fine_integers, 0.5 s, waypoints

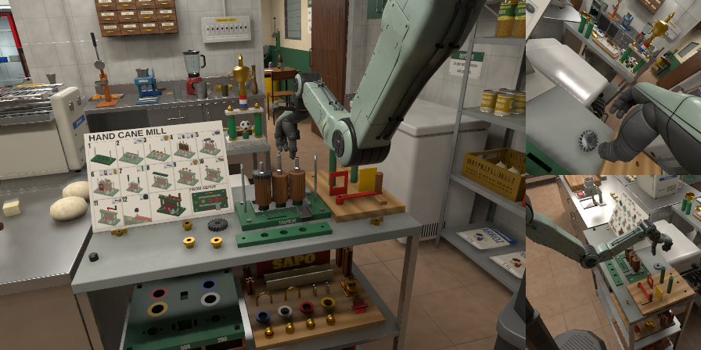R 692 -302 123, -1 1 -100, 92 -39 -1, 66, tips 20 14 149, 31 98 150, 8 99 150, -13 48 80. Camera -122 492 515, 71 -59 -39, -66 -75 -5
69243,-30171,12350,-26107,-17199,35,6551,1950,1404,14855,3063,9848,15007,771,9884,14972,-1335,4835,7967

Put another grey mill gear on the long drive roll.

69165,-30090,-529,-26247,-17171,12,6539,1971,1351,14855,3058,9831,15006,773,9880,14977,-1338,4855,7894
